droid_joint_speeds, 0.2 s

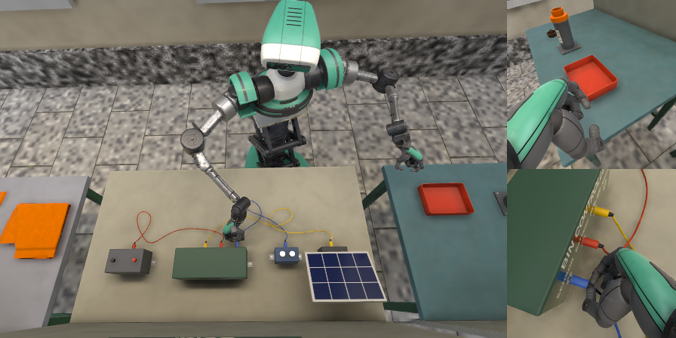R joints 91 65 -102 89 60 -71 158, 576 -428 29, 56 19 -81, -31 -86 -41, 0, tips 17 36 106, 19 55 109, 7 44 67, -10 40 60, -21 40 54. L joints 52 70 -40 111 39 -80 103, 568 372 162, 41 -23 -88, -50 -87 -1, 16, tips 17 -25 106, 17 -69 108, 6 -44 74, -10 -41 66, -22 -39 60. Torso joints 263. Base. Camera 819 -400 1211, -43 12 -90, 33 94 -3

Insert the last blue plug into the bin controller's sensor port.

[0.00, -0.02, 0.01, -0.05, 0.01, 0.02, -0.03, 0.99, 0.001, 0.023, -0.008, 0.005, -0.025, -0.012, 0.000, 0.000, 0.000, 0.000, 0.000, 0.000, -0.002, 0.004, -0.005, 0.00, 0.00, 0.00, 0.00, 0.00, 0.00, 0.00, 0.83, 0.000, 0.000, 0.000, 0.000, 0.000, 0.000, 0.000, 0.000, 0.000, 0.000, 0.000, 0.000, 0.000, 0.000, 0.000, 0.000, 0.000, 0.000, 0.00]
